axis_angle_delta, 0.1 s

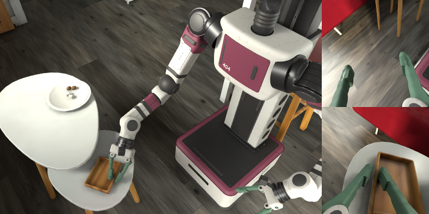R 583 -110 424, 69 41 -60, 52 -85 1, 14. L 283 270 428, 65 -43 -63, -58 -81 -5, 100. Camera 758 378 1392, -42 -51 -75, -78 63 1

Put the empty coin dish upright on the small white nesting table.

right position: 0.0 0.0 -0.2; rotation: 0.11 0.99 -0.11 0.3; gripper: 1.4
left position: 0.0 0.0 0.0; rotation: 0.33 0.93 -0.18 0.1
